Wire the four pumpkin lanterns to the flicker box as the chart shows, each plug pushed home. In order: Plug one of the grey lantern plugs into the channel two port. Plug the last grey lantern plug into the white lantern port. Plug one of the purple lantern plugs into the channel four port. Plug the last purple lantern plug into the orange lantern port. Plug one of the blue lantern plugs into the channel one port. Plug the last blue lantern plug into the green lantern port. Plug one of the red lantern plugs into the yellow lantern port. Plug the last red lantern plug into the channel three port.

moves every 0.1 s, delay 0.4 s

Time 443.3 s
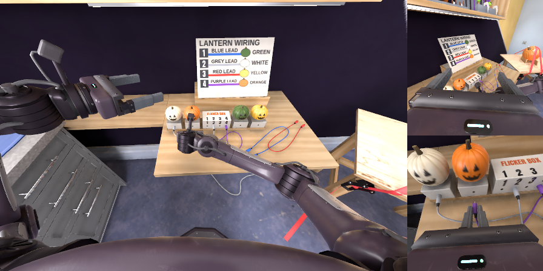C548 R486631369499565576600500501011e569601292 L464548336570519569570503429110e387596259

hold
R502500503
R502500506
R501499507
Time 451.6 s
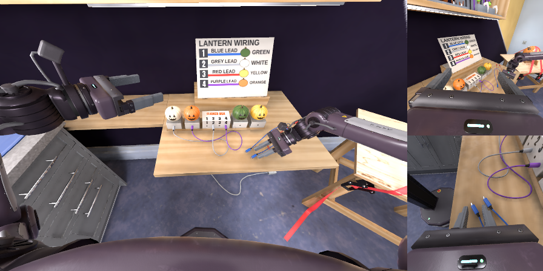C548 R561637341427568491488500599032e620554276 L464549336570519569570503429110e387596259

hold
R500499499500500500468
hold
hold
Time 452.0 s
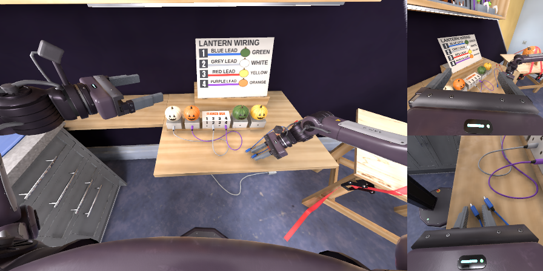C548 R559640340427568491488500599032e620556277 L464549336570519569570503429110e387596259

hold
hold
hold
R500498499
R500491499
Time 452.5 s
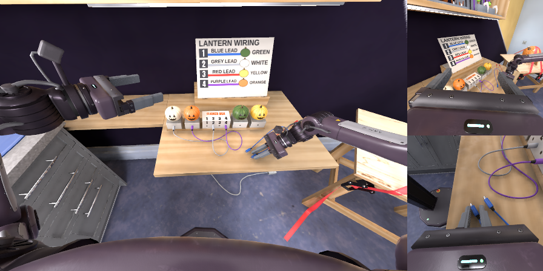C548 R560640340427568491488500599011e620556277 L464549336570519569570503429110e387596259

R500483499
R500480499
R499481499
R499489499
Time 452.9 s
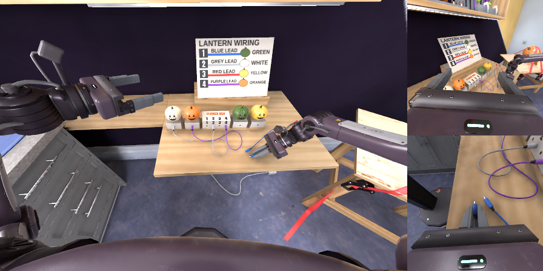C548 R560640340427568491488500599011e620555277 L464549336570519569570503429110e387596259

R500496499
hold
hold
R495497501500502500500
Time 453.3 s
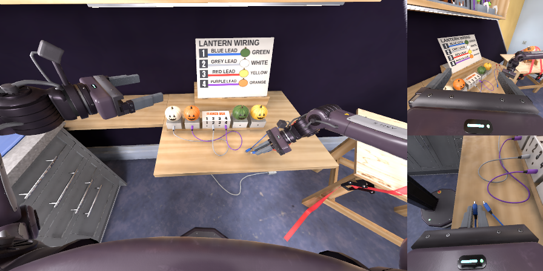C548 R560632341427568491488500599011e621552275 L464549336570519569570503429110e387596259

R490494503500505500500
R484492506500510500500
R479490509501514500500
R477489511501517500500
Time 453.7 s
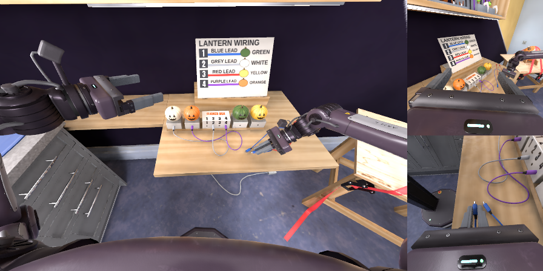C548 R559631341427568492489500599011e621553274 L464549336570519569570503429110e387596259

R478489511500518500500
R480491510500518501500
R480492510501519501500
R480493510501519500500
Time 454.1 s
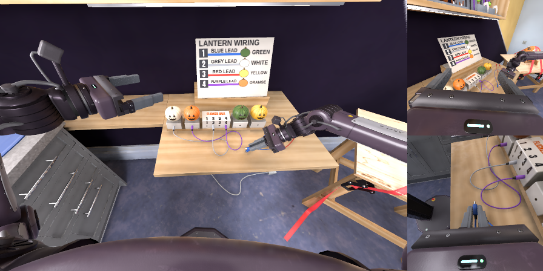C548 R550628345427568506509500600011e624555270 L464549336570519569570503429110e387596259

R480493509500518500500
R479495509500518500500
R479496510501518500500
R479498509501518500500e493500514
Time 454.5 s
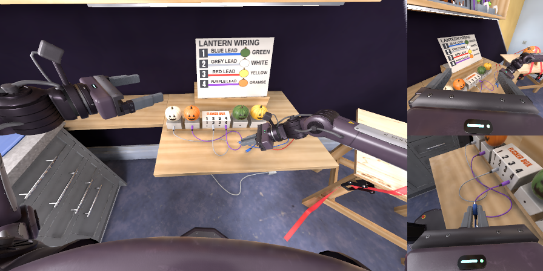C548 R542625349431568524533500594011e625556267 L464549336570519569570503429110e387596259

R479499509500518500500e491502517
R478499509500518500500e489505520
R477500509500518500500e486505524
R477501509501518500500
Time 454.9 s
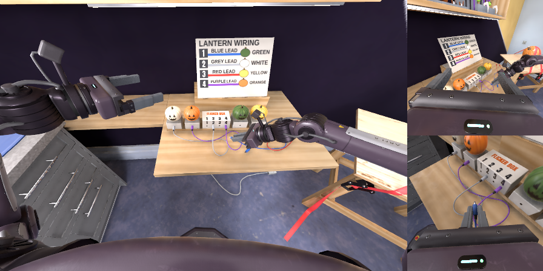C548 R533623354440568542558500581011e624558269 L464549336570519569570503429110e387596259

R477502509501519500500
R479504508500519499500
R481504508500518499500
R483505507500518500500
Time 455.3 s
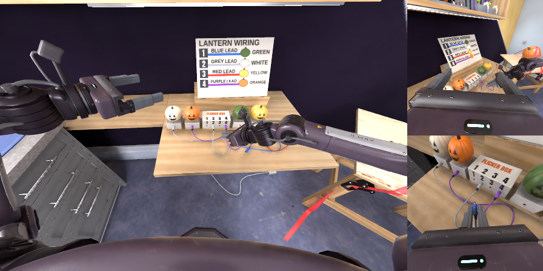C548 R522623359456568559580501560011e617560280 L464548336570519569570503429110e387596259

R484507506500518500500
R485508506500518500500
R485509506500518500500
R488508507501516500500
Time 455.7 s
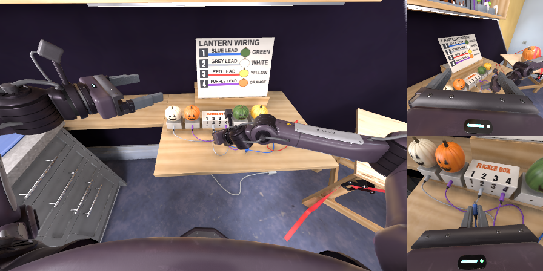C548 R514625362472568568592500538011e608562290 L464549336570519569570503429110e387596259

R491506508500513500500
R494505511500508500500
R496503514
R499501515
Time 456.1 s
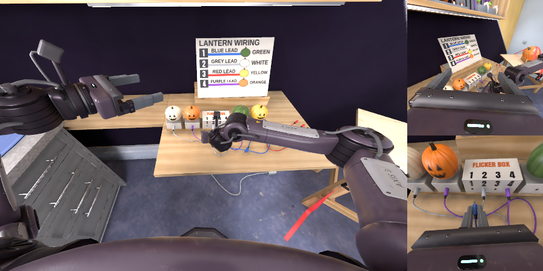C548 R507629365491568573599501512011e592569300 L464549336570519569570503429110e387596259

R500500513
R501500507
hold
hold
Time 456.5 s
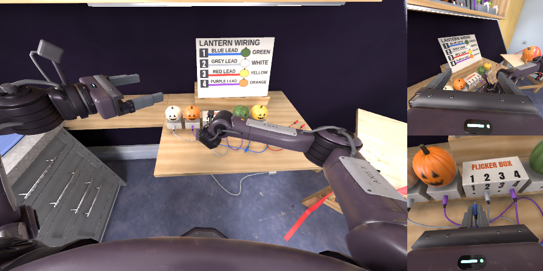C548 R505631371498568574600500502011e582572304 L464549336570519569570503429110e387596259

hold
hold
hold
R502499499
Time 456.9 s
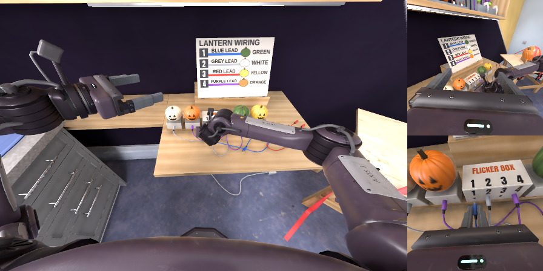C548 R505632374498568574600500502011e581571304 L464548336570519569570503429110e387596259

hold
hold
hold
R500499503
R500499506
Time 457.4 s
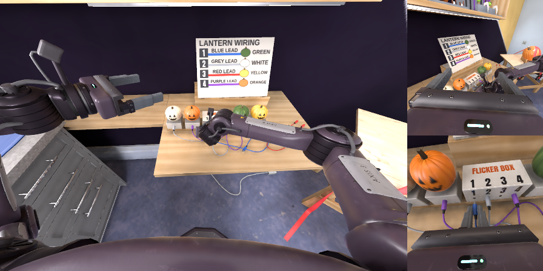C548 R505632374498568574600500502011e582571304 L464549336570519569570503429110e387596259

R500499507
R500499506
R500499505
R501499507
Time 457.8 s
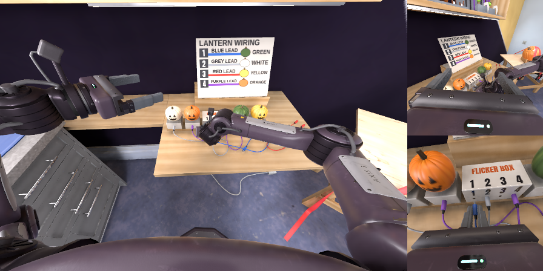C548 R505632375498568574600500502011e581571304 L464548336570519569570503429110e387596259

R501499509
R501499510
R501499508
R501499505
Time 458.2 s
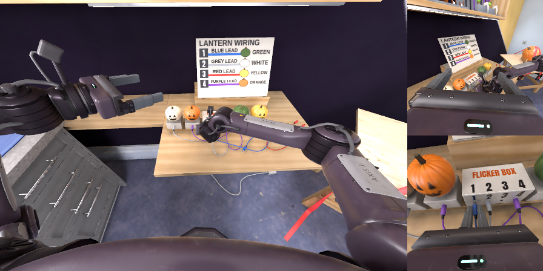C548 R505631378498568573600500502011e580571305 L464548336570519569570503429110e387596260

R501499502
R501499498
R501499497
hold
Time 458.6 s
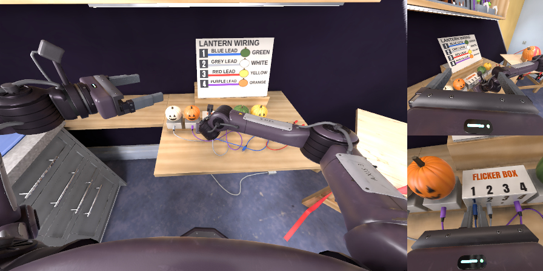C548 R504632380498569573600500503011e579570306 L464548337570519569570503429110e387596260

hold
hold
R501499498500500500515
hold
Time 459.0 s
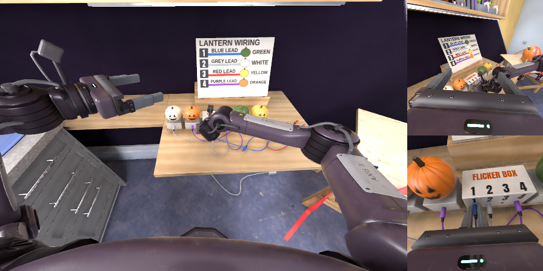C548 R505632379498568574600500502011e580570305 L464549336570519569570503429110e387596259

hold
hold
hold
hold
R501498498
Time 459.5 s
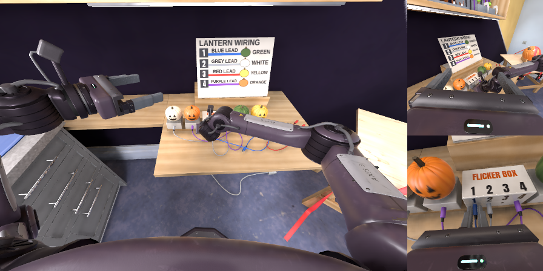C548 R505632379498568574600500502011e580570305 L464549336570519569570503429110e387596259

R501492493
R502486488500499500506
R507482483500496500500
R514481480500493500500
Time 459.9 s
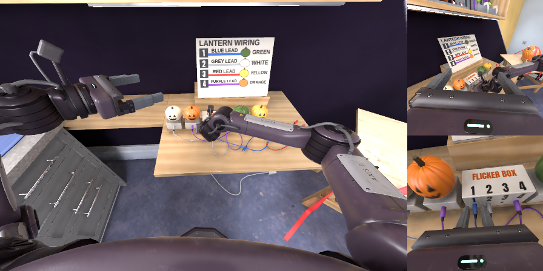C548 R505631379498568574600500502026e580570305 L464549336570519569570503429110e387596259

R522486483500488500500
R527493487500484500500
R526497489500483500500
R523498490500482500500
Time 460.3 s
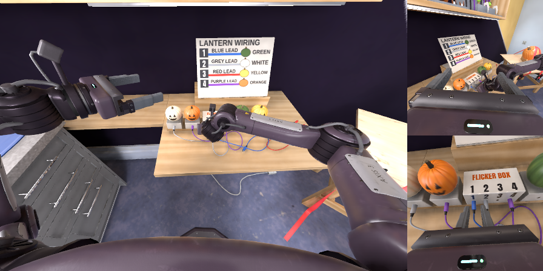C548 R508625372494568573600500508026e587568303 L464548336570519569570503429110e387596259

R522499491500482500500
R523499491500482501500
R524499491500481501500
R525499491501482501500e523490472
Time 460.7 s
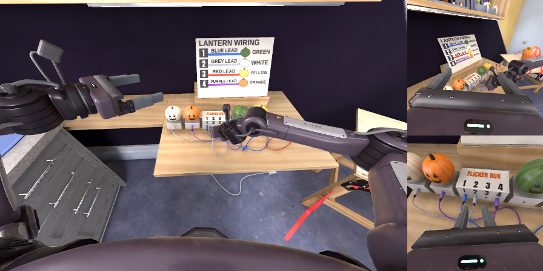C548 R517623368478568570596500530032e602564295 L464548336570519569570503429110e387596259

R527499490501482500500e519490474
R528500490500482500500e515496476
R530501490500482500500e512496479
R532501489500482500500
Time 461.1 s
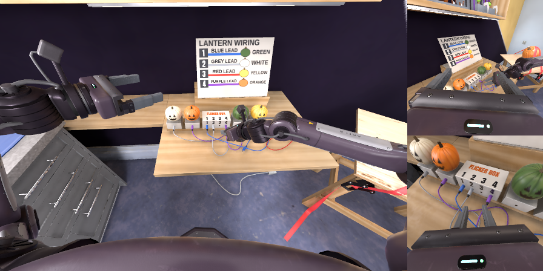C548 R527623364459567562584500555032e616561281 L464548336570519569570503429110e387596259

R534500489500482501500
R535501488499482501500
R533502488499482500500
R530502489500482500500
